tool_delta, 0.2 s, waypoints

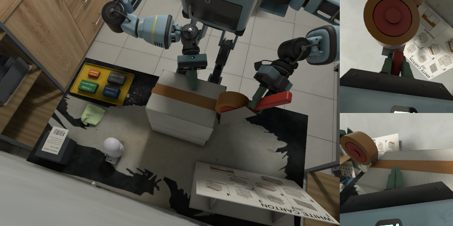R 79 721 421, 7 25 -96, -100 0 -7, 0. L 263 631 290, -53 41 -74, 79 56 -26, 22. Base. Camera 1727, -2 92 40, 100 2 0

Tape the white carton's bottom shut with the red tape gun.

R490502503500496500505 L498489500498501505478 B500500500
